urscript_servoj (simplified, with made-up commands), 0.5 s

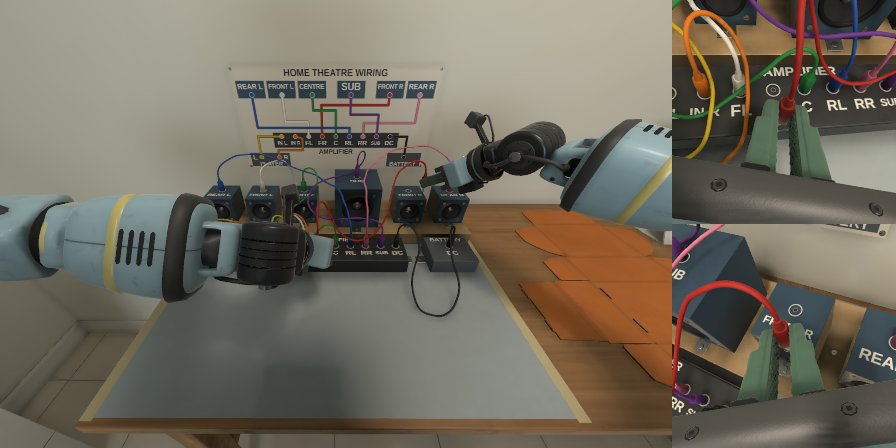R joints 133 43 -97 79 -87 39 4, 747 -216 168, 67 42 -61, 55 -84 2, 11. L joints 132 27 -104 112 -140 66 86, 608 42 94, 76 -20 -62, -27 -96 -2, 11. Torso joints 314. Base. Head 0 37. Camera 231 0 429, 80 0 -60, 0 -100 0
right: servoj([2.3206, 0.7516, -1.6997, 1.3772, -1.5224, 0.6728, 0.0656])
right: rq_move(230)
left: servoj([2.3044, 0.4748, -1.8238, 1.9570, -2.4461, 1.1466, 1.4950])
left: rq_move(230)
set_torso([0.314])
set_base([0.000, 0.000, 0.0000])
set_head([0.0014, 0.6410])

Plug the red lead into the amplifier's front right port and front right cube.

right: servoj([2.2771, 0.7516, -1.6795, 1.3855, -1.5889, 0.6048, 0.1425])
right: rq_move(255)
left: servoj([2.2724, 0.4709, -1.8255, 1.9608, -2.5364, 1.1616, 1.5811])
left: rq_move(255)
